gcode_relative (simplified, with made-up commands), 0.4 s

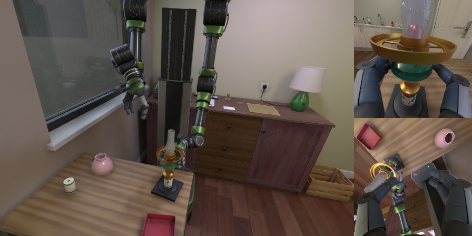R 523 -72 1127, 0 0 -100, -50 -86 1, 67, tips 0 -43 145, 12 41 146, -12 41 146. L 550 82 921, 98 -19 0, -19 -98 0, 67, tips 0 43 145, 12 -39 147, -12 -44 147. Base. Camera 1175 179 1420, -91 -11 -41, -14 99 6

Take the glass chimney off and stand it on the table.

T1 G91 G1 X18.3 Y91.4 Z-0.2 A0.0 B-0.4 C10.6 S67.0
T2 G91 G1 X0.1 Y0.4 Z-0.1 A0.0 B0.0 C0.0 S51.7
